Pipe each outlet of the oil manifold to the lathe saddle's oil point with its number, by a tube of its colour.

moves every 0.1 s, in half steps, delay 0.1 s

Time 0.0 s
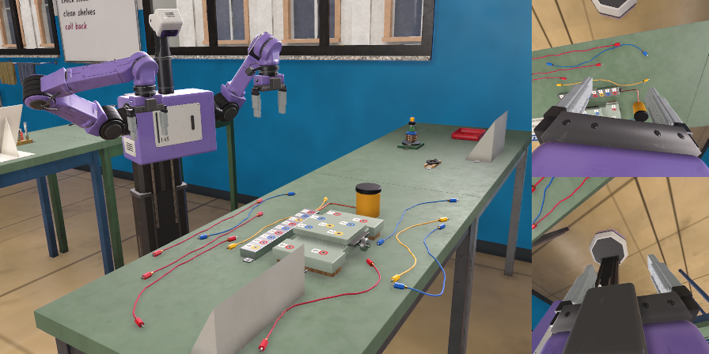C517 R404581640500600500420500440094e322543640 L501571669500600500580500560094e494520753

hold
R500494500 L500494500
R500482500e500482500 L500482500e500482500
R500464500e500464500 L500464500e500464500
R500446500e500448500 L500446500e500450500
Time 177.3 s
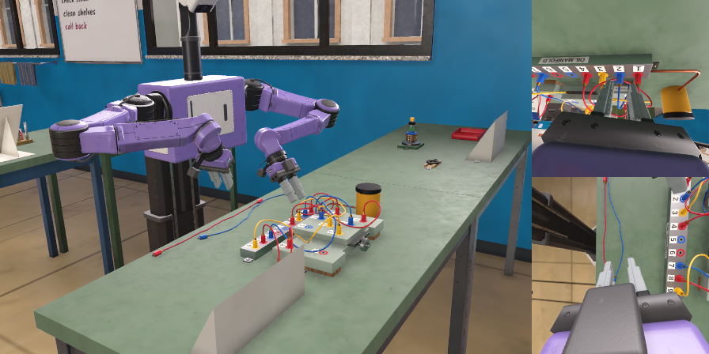C517 R465612604515587546592505460027e376564556 L521631628542580458576494565027e552578714

R488506485480508520500 L486428515529532481500e507448471
R487506484480510520500 L496446507529532481500e503458473
R488506485480510520500 L502460504529532481500e501464477
R488506485480510520500 L506472506529532481500e499474480
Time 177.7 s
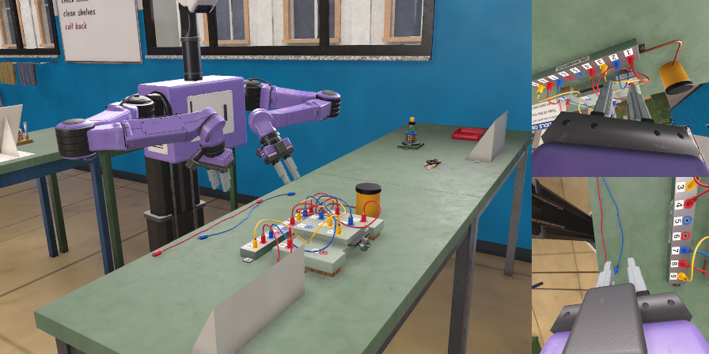C517 R463613601505595532587511453027e382563554 L518617631544582464586472544027e554568709

R488506485480508520500 L509480508529530481500
R488506485478508519500 L512488510529530481500
R488506485478510519500 L513492513529530481500
R488504485478510519500 L513496513529530481500
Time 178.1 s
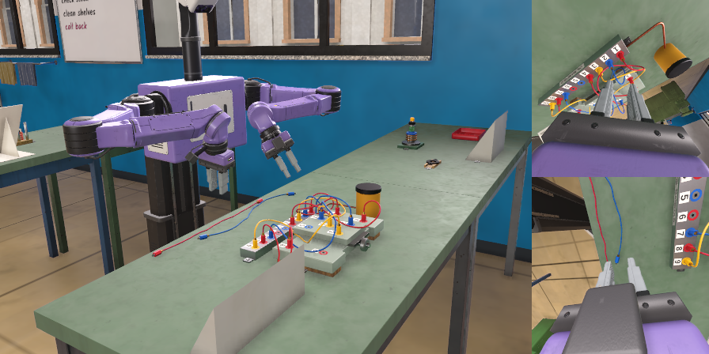C517 R461614599496598521584515447027e386561553 L519613633548583470588458523027e554565707

R488504485480510520500 L513498516529530481500
R488506485480510520500 L515500514529530481500e501498498
R488506485480510520500 L513500516529530481500
R488506485480510520500 L513502516529528481500
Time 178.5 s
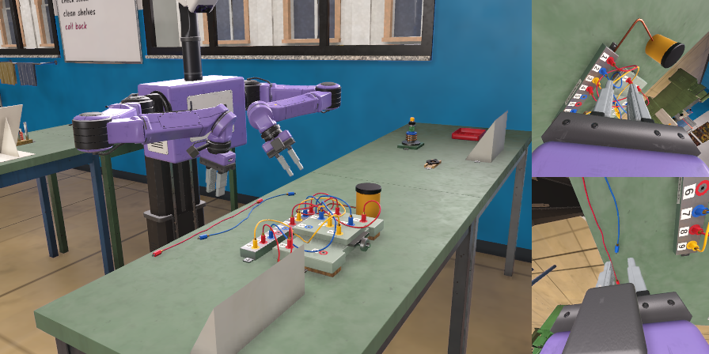C517 R459615596485599508578517440027e393558552 L521613635552582476584446497027e554562706

R487506484480508520500e537488498 L515502517529528481500
R487506484478508519500 L515504517531528482500
R488506485478510519500 L515504517531528482500
R488506485478510519500 L512504518531528482500e498494492
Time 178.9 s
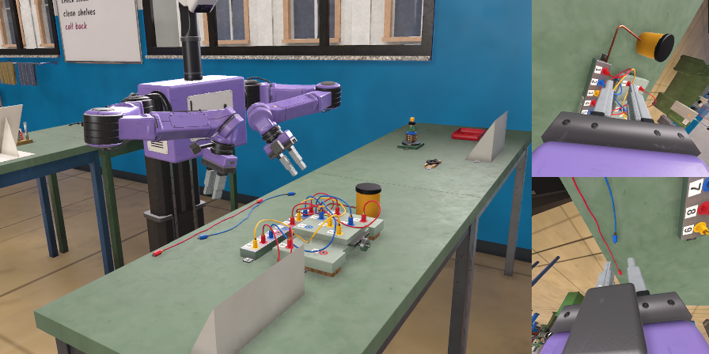C517 R457617593473596497572518433027e400556552 L524613638558579481574439471027e554561706

R488506485480510520500 L512504518532528480500e500498493
R488506485480510520500 L512504518534526481500
R488504485480510520500 L513504516534526481500e499470487
R488506485480510520500 L513504516534526481500e495466482
